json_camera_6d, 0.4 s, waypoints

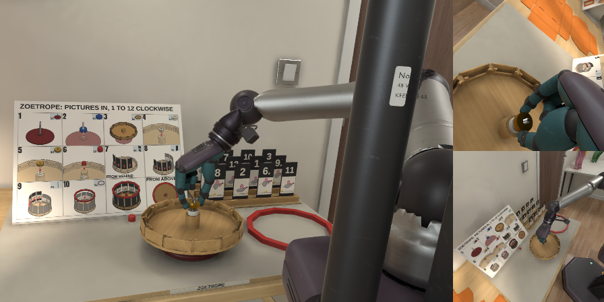R -73 110 884, -7 96 25, -95 1 -31, 9, tips 9 29 124, 20 62 126, 7 45 69, -10 42 62, -21 41 55. Base. Camera 460, 8 -96 -26
{"arm": {"position": [-0.073, 0.110, 0.884], "rotation": [0.303, 0.264, -0.916, -0.950, 0.008, -0.312], "gripper": 0.009, "thumb": [0.009, 0.029, 0.124], "index": [0.020, 0.062, 0.126], "middle": [0.007, 0.045, 0.069], "ring": [-0.010, 0.042, 0.062], "little": [-0.021, 0.041, 0.055]}, "base": [0.000, 0.000, 0.000]}

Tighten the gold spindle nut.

{"arm": {"position": [-0.073, 0.110, 0.884], "rotation": [0.302, 0.263, -0.916, -0.950, 0.008, -0.311], "gripper": 0.010, "thumb": [0.016, 0.026, 0.124], "index": [0.015, 0.066, 0.126], "middle": [0.007, 0.045, 0.068], "ring": [-0.010, 0.041, 0.062], "little": [-0.021, 0.041, 0.055]}, "base": [0.000, 0.000, 0.000]}
